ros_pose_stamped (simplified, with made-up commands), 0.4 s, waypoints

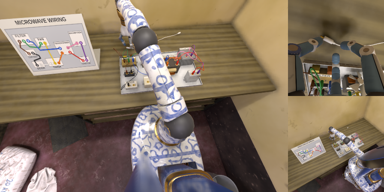R 661 162 887, -2 -4 -100, -31 -95 5, 36, tips 0 -39 147, 17 9 147, -17 9 147. Base. Head -7 66. Camera -1 144 1456, 41 -5 -91, -12 -99 0
pose: {position: {x: 0.6610, y: 0.1624, z: 0.8871}, orientation: {x: 0.987, y: -0.159, z: -0.008, w: 0.022}}
gripper: {position: 0.0362}
thumb: {thumb_x: 0.0000, thumb_y: -0.0395, thumb_z: 0.1470}
index: {index_x: 0.0169, index_y: 0.0095, index_z: 0.1465}
middle: {middle_x: -0.0169, middle_y: 0.0095, middle_z: 0.1466}
base: {forward: 0.0000, left: 0.0000, turn_left: 0.000}
head: {pan: -0.120, tilt: 1.149}

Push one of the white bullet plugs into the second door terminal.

pose: {position: {x: 0.6590, y: 0.1637, z: 0.8629}, orientation: {x: 0.986, y: -0.166, z: -0.008, w: 0.022}}
gripper: {position: 0.0361}
thumb: {thumb_x: 0.0000, thumb_y: -0.0396, thumb_z: 0.1470}
index: {index_x: 0.0169, index_y: 0.0093, index_z: 0.1465}
middle: {middle_x: -0.0169, middle_y: 0.0093, middle_z: 0.1467}
base: {forward: -0.0001, left: 0.0000, turn_left: 0.000}
